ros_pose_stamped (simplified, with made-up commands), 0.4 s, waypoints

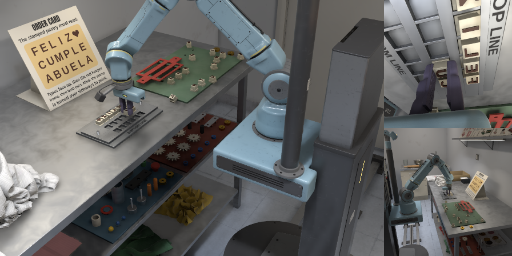R 518 224 883, 0 0 -100, 100 1 0, 17. Base. Camera -457 1304 1739, 46 -70 -55, -84 -54 -1
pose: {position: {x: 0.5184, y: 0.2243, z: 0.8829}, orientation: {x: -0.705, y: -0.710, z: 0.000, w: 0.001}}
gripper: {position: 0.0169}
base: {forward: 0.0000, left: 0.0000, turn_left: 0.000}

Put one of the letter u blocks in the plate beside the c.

pose: {position: {x: 0.5183, y: 0.2243, z: 0.8827}, orientation: {x: -0.704, y: -0.710, z: 0.000, w: 0.001}}
gripper: {position: 0.0319}
